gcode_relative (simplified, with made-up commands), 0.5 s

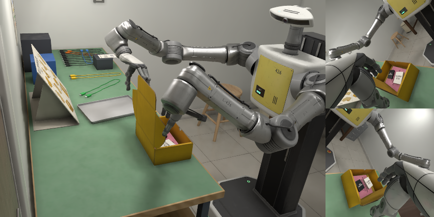R 713 -139 1003, 10 35 -93, -57 79 23, 69, tips 12 8 134, 25 93 135, 6 93 136, -11 94 131. L 704 184 1002, 9 -33 -94, 52 82 -24, 69, tips 12 -9 134, 25 -94 136, 7 -94 135, -11 -94 131. Base. Camera 1099 1002 1510, -37 -82 -44, -92 38 7

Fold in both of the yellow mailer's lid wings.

T1 G91 G1 X0.0 Y-0.1 Z0.0 A0.0 B0.0 C0.0 S69.0
T2 G91 G1 X6.5 Y-0.3 Z0.8 A-0.6 B-0.7 C-2.3 S68.8
